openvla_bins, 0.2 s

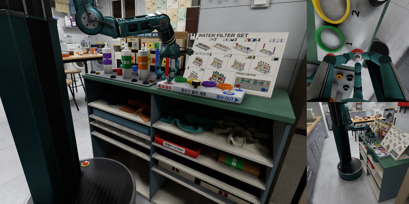R 71 -114 788, -4 95 32, -74 19 -65, 25, tips 0 -21 152, 18 11 152, -18 10 152. Base. Camera 983, 2 -94 -35

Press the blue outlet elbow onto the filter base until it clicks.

128 123 127 134 128 126 58 128 123 129 132 130 128 124 130 128 128 128 128
